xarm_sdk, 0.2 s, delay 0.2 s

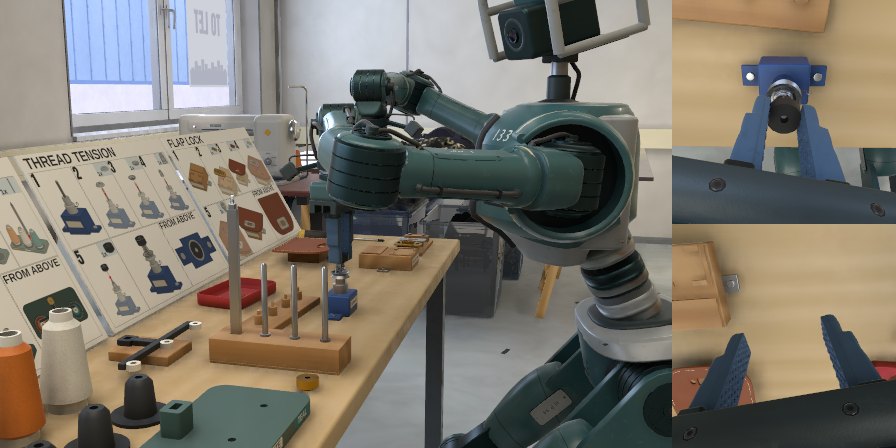R 346 -112 154, 0 0 -100, 0 100 0, 58. L 376 106 97, -1 0 -100, -37 -93 0, 23. Base. Camera 233 1295 358, 12 -98 -17, -99 -12 -1
right.set_servo_cartesian([345.9, -112.2, 154.1, -180.0, 0.1, 180.0])
right.set_gripper_position(450)
left.set_servo_cartesian([376.3, 106.3, 97.4, 179.9, 0.5, -21.8])
left.set_gripper_position(181)
base.move(0.0, 0.0, 0.0)

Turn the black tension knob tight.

right.set_servo_cartesian([345.9, -112.2, 154.0, -180.0, 0.1, 179.9])
left.set_servo_cartesian([376.3, 106.3, 97.4, 179.9, 0.5, -22.5])
left.set_gripper_position(295)
base.move(-0.1, 0.1, 0.0)
